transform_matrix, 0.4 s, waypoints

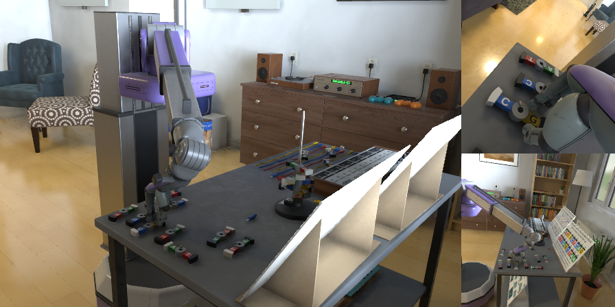R 506 -458 25, -1 -11 -99, -99 12 0, 21, tips 15 29 122, 24 64 123, 7 65 123, -8 32 78, -18 32 70. Base. Camera 1260 -1090 525, -60 74 -31, 77 63 3
matrix: -0.120 -0.993 -0.011 0.506 -0.987 0.121 -0.105 -0.458 0.106 -0.002 -0.994 0.025; gripper: 0.021; thumb: 0.015 0.029 0.122; index: 0.024 0.064 0.123; middle: 0.007 0.065 0.123; ring: -0.008 0.032 0.078; little: -0.018 0.032 0.070
base: 0.000 0.000 0.000

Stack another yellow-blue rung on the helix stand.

matrix: -0.122 -0.993 -0.010 0.507 -0.987 0.122 -0.106 -0.459 0.107 -0.003 -0.994 0.016; gripper: 0.008; thumb: 0.015 0.034 0.122; index: 0.024 0.058 0.122; middle: 0.007 0.056 0.123; ring: -0.008 0.032 0.077; little: -0.018 0.032 0.071
base: 0.000 0.001 0.000
